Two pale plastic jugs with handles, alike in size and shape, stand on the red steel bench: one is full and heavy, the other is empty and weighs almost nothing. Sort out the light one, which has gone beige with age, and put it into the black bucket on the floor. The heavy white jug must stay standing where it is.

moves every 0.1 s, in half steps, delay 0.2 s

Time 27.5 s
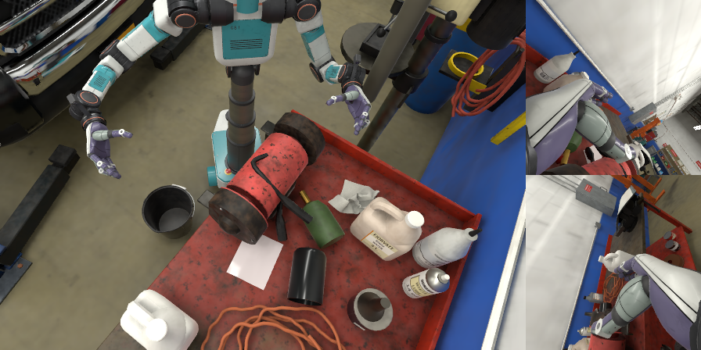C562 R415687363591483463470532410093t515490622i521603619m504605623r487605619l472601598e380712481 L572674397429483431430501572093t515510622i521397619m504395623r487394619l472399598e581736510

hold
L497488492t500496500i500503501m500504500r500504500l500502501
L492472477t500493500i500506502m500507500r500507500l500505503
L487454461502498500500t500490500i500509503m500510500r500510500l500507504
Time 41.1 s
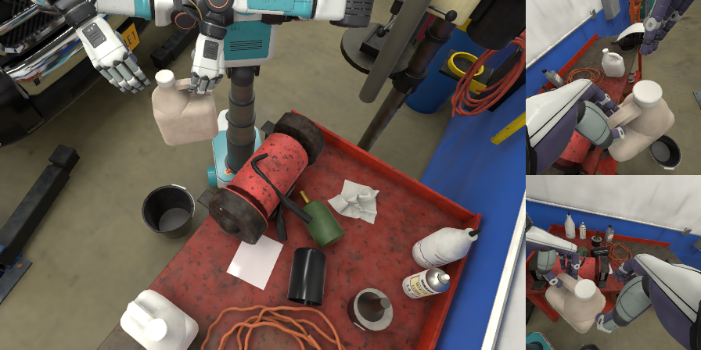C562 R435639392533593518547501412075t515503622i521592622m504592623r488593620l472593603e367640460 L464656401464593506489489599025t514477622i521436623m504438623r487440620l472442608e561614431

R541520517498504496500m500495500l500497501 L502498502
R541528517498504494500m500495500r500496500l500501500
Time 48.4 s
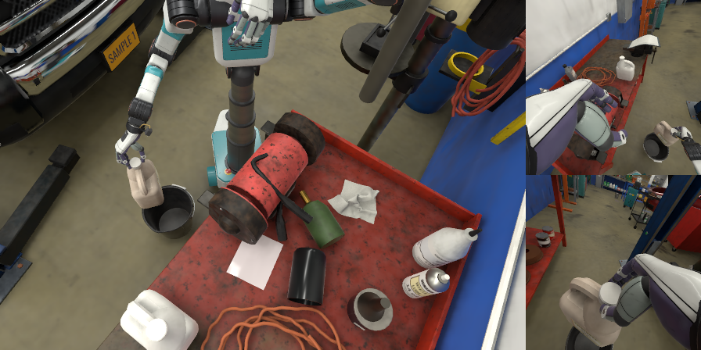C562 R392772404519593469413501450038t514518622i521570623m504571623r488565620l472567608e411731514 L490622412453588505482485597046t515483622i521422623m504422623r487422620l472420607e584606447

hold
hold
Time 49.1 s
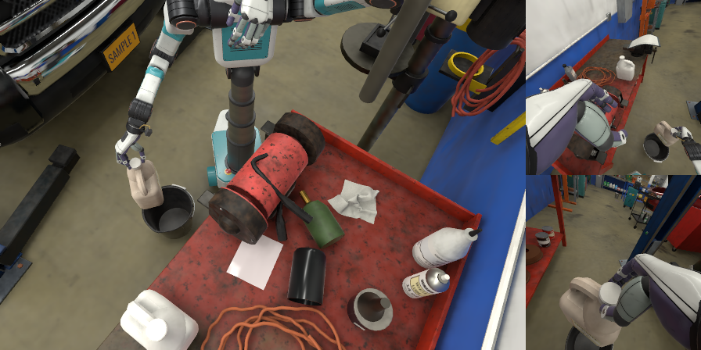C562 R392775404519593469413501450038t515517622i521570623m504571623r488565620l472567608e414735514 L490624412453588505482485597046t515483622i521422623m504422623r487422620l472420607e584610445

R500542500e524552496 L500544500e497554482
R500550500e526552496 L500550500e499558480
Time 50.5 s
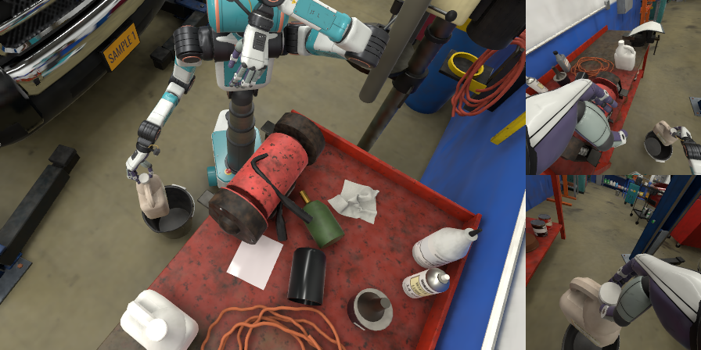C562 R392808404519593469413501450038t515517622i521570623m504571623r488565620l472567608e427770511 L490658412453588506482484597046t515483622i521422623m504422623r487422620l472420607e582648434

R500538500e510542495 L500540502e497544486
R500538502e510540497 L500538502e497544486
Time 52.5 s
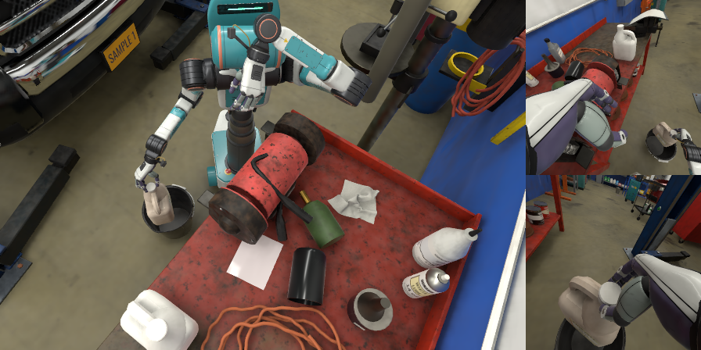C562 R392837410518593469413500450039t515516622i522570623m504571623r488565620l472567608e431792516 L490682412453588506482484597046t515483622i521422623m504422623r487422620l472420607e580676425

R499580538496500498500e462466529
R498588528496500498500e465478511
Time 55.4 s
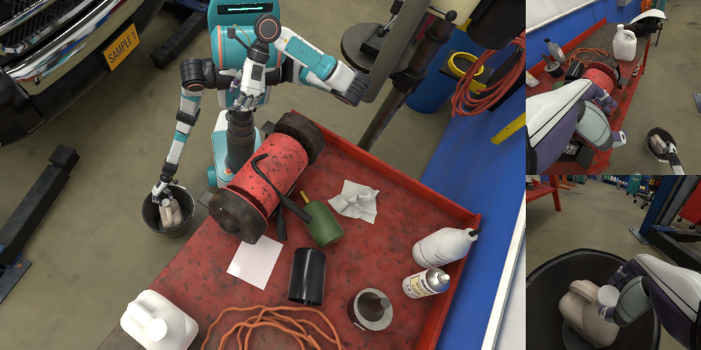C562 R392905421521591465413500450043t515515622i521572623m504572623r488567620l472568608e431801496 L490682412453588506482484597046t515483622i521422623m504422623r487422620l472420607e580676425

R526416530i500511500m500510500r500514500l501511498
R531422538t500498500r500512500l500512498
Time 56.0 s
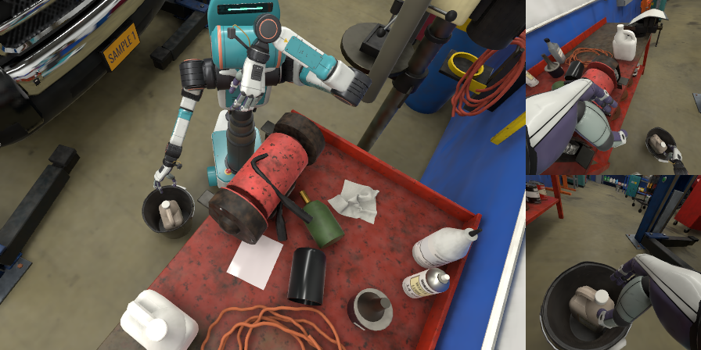C562 R402879433521591465413500450058t515510622i521584623m504583623r488584620l472585606e436789523 L490682412453588506482484597046t515483622i521422623m504422623r487422620l472420607e580676425

R511482515
hold
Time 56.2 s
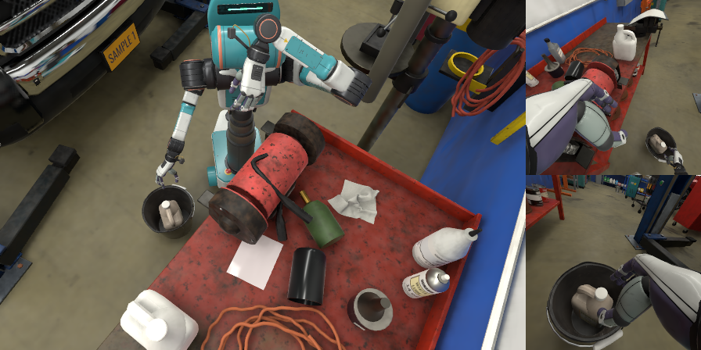C562 R403876436521591465413500450057t515511622i521584623m504583623r488584620l472585606e438786528 L490682412453588506482484597046t515483622i521422623m504422623r487422620l472420607e580676425

hold
hold
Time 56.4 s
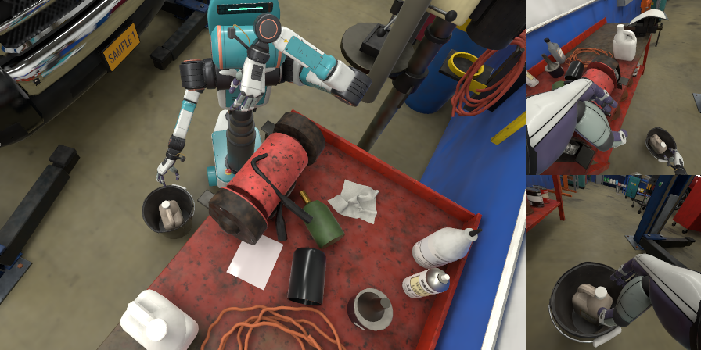C562 R404875436521591465413500450057t515511622i521584623m504583623r488584620l472585606e439785528 L490682412453588506482484597046t515483622i521422623m504422623r487422620l472420607e580676425

hold
hold
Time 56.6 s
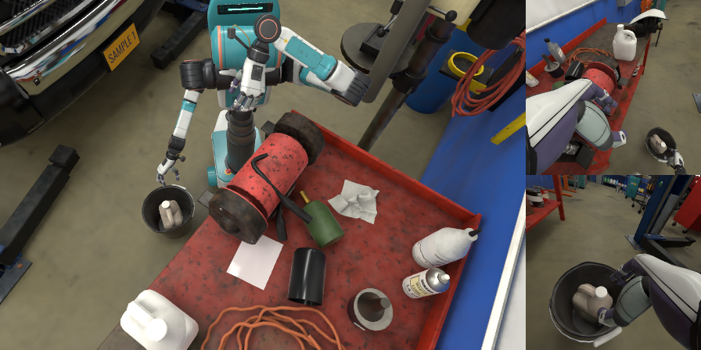C562 R404875436521591465414500450057t515511622i521584623m504583623r488584620l472585606e438785528 L490682412453588506482484597046t515483622i521422623m504422623r487422620l472420607e580676425

hold
R500500502
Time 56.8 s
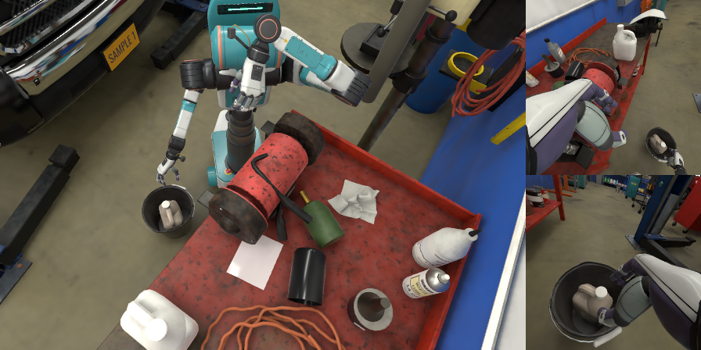C562 R404875436521591465414500450057t515511622i521584623m504583623r488584620l472585606e438785528 L490682412453588506482484597046t515483622i521422623m504422623r487422620l472420607e580676425

hold
hold
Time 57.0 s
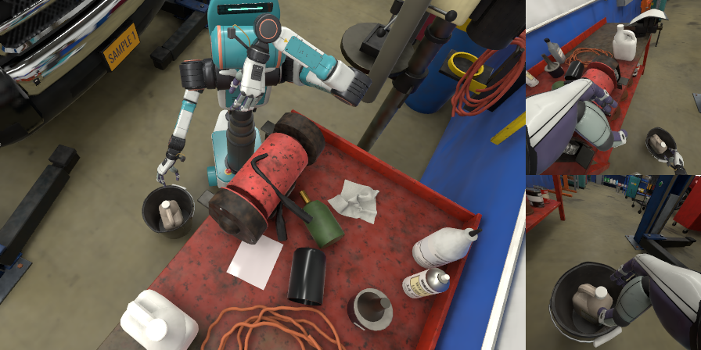C562 R404875436521591465414500450057t515511622i521584623m504583623r488584620l472585606e438785528 L490682412453588506482484597046t515483622i521422623m504422623r487422620l472420607e580676425

R500500500
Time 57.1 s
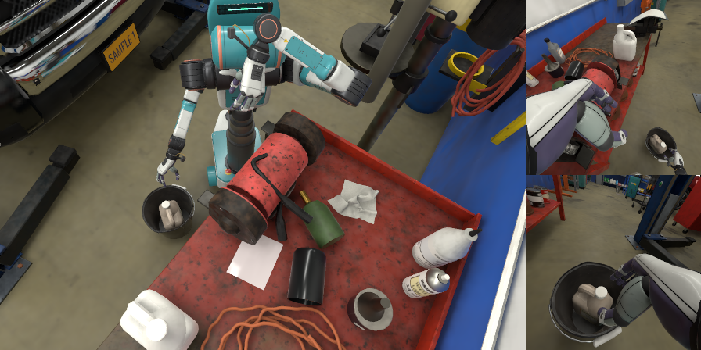C562 R404875436521591465414500450057t515511622i521584623m504583623r488584620l472585606e438785528 L490682412453588506482484597046t515483622i521422623m504422623r487422620l472420607e580676425

hold
hold
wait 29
done
